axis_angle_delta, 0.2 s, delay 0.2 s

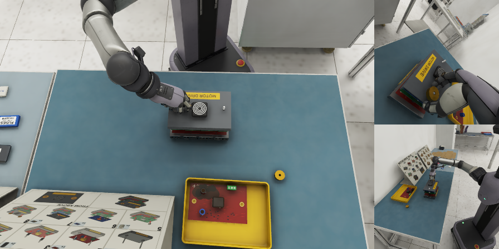R 407 -380 121, -1 -1 -100, 63 78 -2, 33, tips 12 16 105, 20 62 105, 6 62 105, -9 34 55. Base. Camera 711 -471 775, -34 13 -93, 47 88 -5

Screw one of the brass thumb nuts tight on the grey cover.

position: 0.1 0.0 0.2; rotation: 0.02 -0.01 1.00 53.0; gripper: 3.3; thumb: 0.0 0.0 0.0; index: 0.0 0.0 0.0; middle: 0.0 0.0 0.0; ring: 0.0 0.0 -0.1
base: 0.0 0.0 0.0
